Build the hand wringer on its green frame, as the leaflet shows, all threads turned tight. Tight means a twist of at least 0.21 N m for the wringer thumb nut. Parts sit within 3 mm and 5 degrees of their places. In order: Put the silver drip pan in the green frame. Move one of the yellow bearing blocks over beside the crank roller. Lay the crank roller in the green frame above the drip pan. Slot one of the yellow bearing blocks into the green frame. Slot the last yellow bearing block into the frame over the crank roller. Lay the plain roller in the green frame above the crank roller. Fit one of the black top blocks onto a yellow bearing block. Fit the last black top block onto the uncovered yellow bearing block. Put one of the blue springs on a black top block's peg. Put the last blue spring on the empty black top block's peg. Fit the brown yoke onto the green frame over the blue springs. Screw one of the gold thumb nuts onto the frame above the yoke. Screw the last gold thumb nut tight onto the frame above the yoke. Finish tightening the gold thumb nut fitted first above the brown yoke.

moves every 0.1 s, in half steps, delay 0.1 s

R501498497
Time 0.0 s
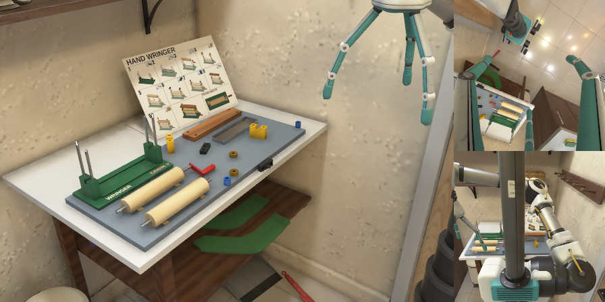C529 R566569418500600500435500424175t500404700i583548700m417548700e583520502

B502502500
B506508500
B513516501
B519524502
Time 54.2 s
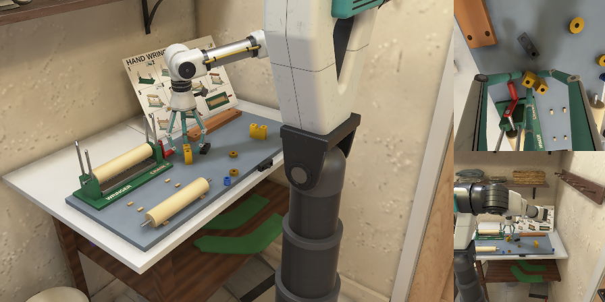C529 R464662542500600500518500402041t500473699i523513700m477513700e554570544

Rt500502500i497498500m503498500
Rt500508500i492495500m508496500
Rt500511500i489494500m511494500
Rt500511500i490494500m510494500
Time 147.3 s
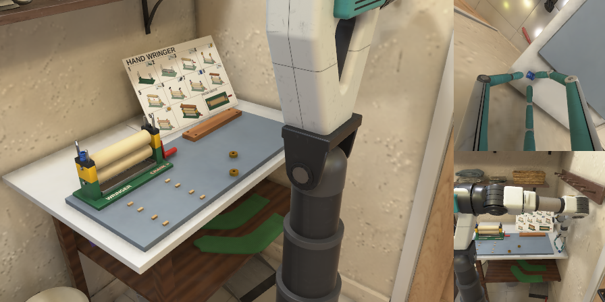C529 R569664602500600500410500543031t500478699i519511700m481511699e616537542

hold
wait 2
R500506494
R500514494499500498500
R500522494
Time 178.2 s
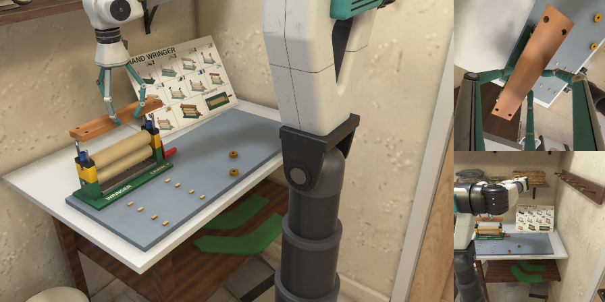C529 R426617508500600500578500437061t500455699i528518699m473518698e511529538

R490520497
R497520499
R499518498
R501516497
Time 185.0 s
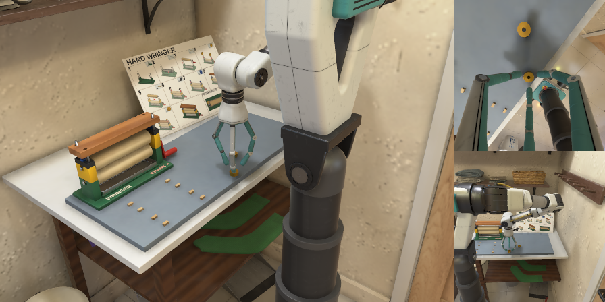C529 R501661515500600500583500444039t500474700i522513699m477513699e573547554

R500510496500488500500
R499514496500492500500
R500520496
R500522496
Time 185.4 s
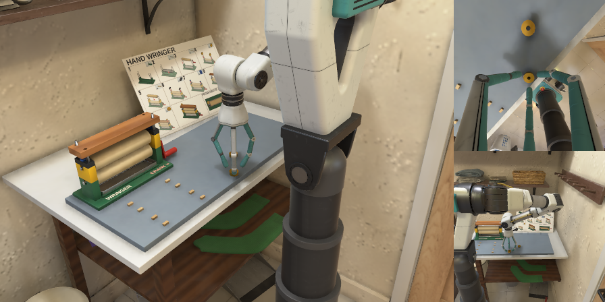C529 R501663515500600500587500450039t500474700i522513699m477513699e571547554

R501516497500498500500
hold
hold
hold
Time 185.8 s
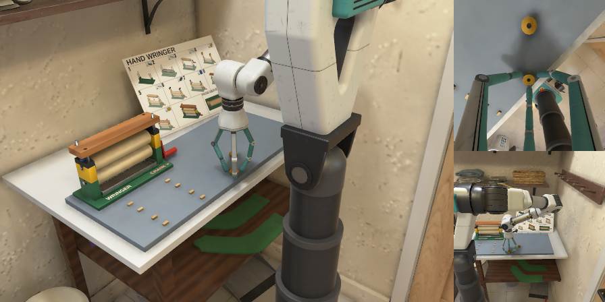C529 R501666515500600500587500451039t500474700i522513699m477513699e571549553

Rt500503500i498499501m501499501
Rt500509500i494496501m506496501
Rt500513500i490494500m510494500
Rt500502499i498499499m502499499
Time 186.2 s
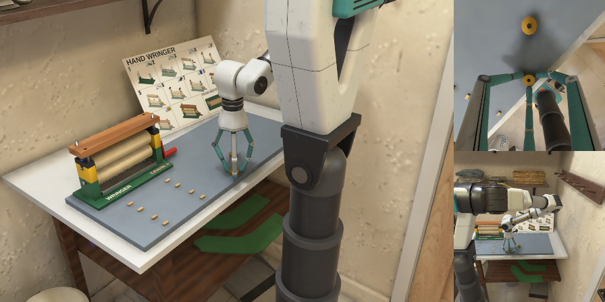C529 R501666515500600500587500451029t500480700i519511700m481511700e571549553

Rt500504498i494497498m506497498
Rt500509496i487493495m514492495
Rt500516495i480488492m520488492
Ri481489492
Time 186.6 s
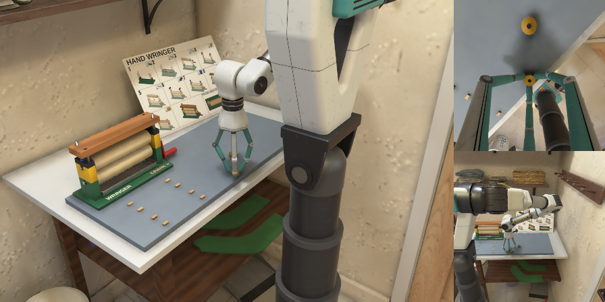C529 R501666515500600500587500451022t500483699i515509699m484509699e571549553

Rm519489492
Ri482491493
hold
Rm519488492
hold
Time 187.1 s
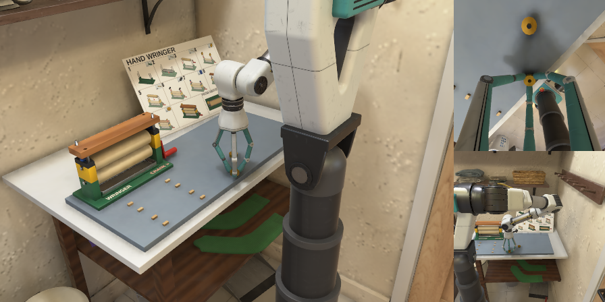C529 R501666515500600500587500451021t500484698i514508698m484509699e571549553

hold
R497482497
R493466498
R477446502500496500500
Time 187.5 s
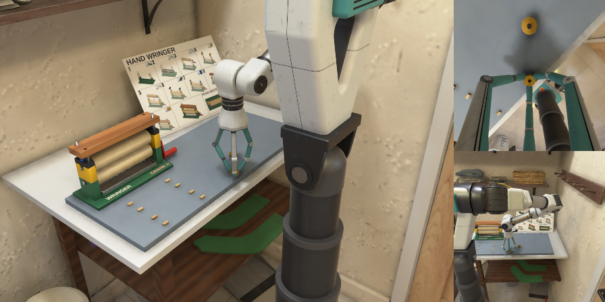C529 R501666515500600500587500451021t500484698i514508698m484509699e571548553

R462434506500494500500
R436424512500490500500
R417416517502486499500
R403410520502484499500
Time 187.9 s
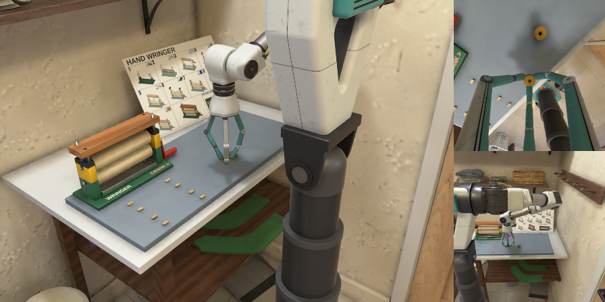C529 R493654517500600500589500455021t500484698i514508698m484509699e568544555

R396406521500482500500e431446503
R395404521500482500500
R395404521500482500500
R395404521500482500500i481492493m520488492
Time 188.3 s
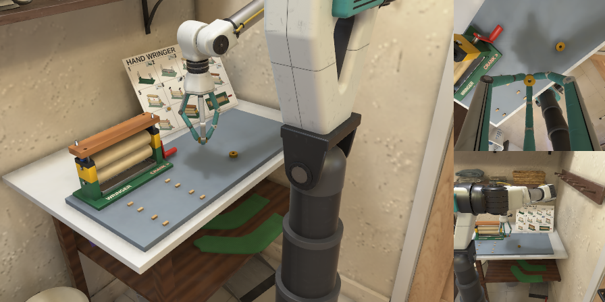C529 R476639521500600500593500464021t500484698i514508698m484509699e556536555

R396404521500482500500
R396404521500484500500
R399406522502484499500
R408416518503486501500
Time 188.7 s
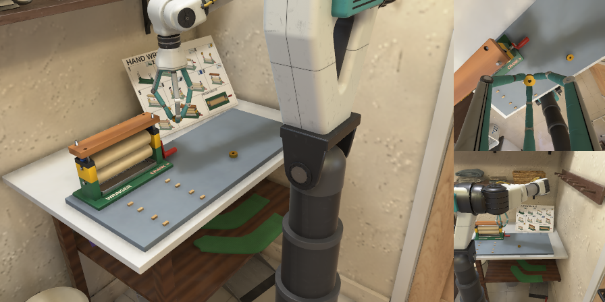C529 R459624525500600500596500473021t500485698i514508699m484509699e544528553

R422430515501486502500
R446456510e463478486
R468478506500494500500
R484492502
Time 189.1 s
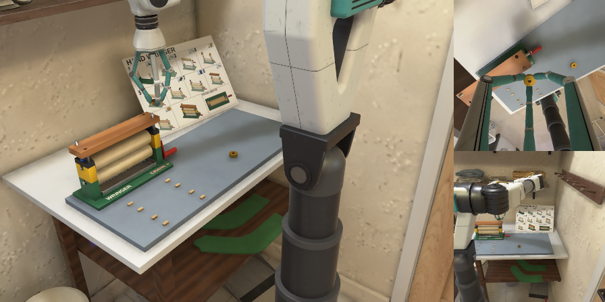C529 R447614528500600500598500480021t500485698i514508698m484509699e534523550

hold
hold
hold
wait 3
R493508503
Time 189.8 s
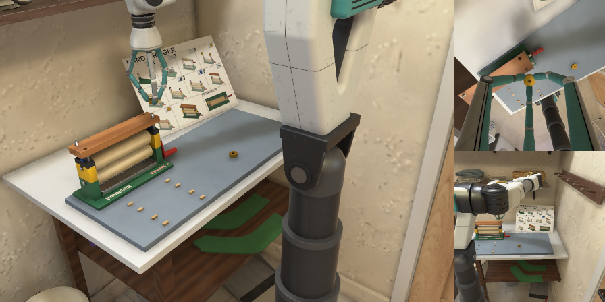C529 R445613529500600500598500481021t500485698i514508698m484509699e532522550

R484516508502500499500
R484528508t500513496i482491493m521489492
R489534504
R496534501
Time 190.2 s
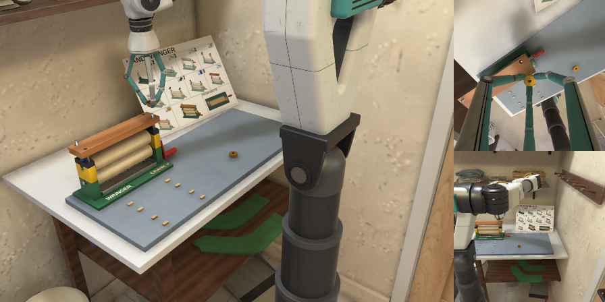C529 R443616530501600500598499481021t500485698i514508699m484509699e530523549

R499532498
R499528498
R499522496
R500514496
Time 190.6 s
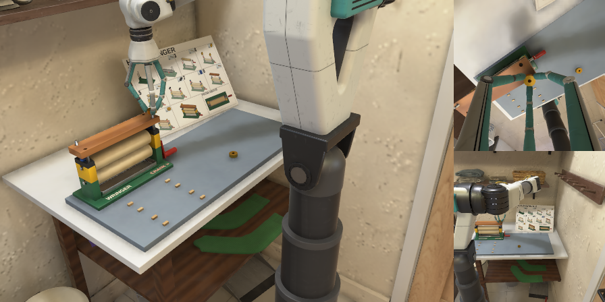C529 R442622531501600501598499481021t500485698i514508699m484509699e529526548

hold
R501500497
hold
hold
R503500497500514500500
